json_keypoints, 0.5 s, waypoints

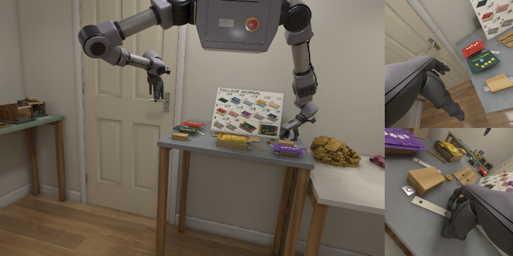R 431 -399 3, 0 0 -100, -10 100 0, 16, tips 16 25 108, 23 68 110, 5 44 74, -11 40 66, -27 38 60. L 291 343 216, 0 0 -100, -100 0 0, 96, tips 15 12 123, 26 -105 124, 5 -106 125, -16 -106 122, -40 -102 103. Base. Camera -1025 68 400, 97 6 -24, 8 -99 7
{"right": {"points": [430.9, -399.1, 122.8, 432.7, -417.0, 2.9, 429.2, -381.5, 2.8], "thumb": [15.7, 25.2, 108.1], "index": [22.8, 68.0, 109.8], "middle": [5.0, 43.8, 74.2], "ring": [-11.3, 40.0, 66.1], "little": [-27.0, 37.6, 59.7]}, "left": {"points": [291.2, 342.6, 336.2, 233.3, 342.6, 216.1, 349.3, 342.6, 216.2], "thumb": [15.0, 12.0, 123.1], "index": [25.9, -105.4, 124.4], "middle": [5.0, -106.2, 125.3], "ring": [-16.1, -106.3, 121.7], "little": [-39.7, -102.0, 103.2]}, "base": [0.0, 0.0, 0.000]}

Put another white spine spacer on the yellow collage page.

{"right": {"points": [430.5, -398.7, 118.9, 432.1, -414.1, -1.1, 429.2, -384.0, -1.2], "thumb": [15.7, 30.2, 108.1], "index": [22.8, 63.0, 109.8], "middle": [5.0, 44.0, 74.7], "ring": [-11.3, 40.0, 66.4], "little": [-27.0, 37.3, 60.2]}, "left": {"points": [291.2, 342.5, 336.1, 233.2, 342.5, 216.1, 349.2, 342.4, 216.2]}, "base": [0.0, 0.3, 0.000]}
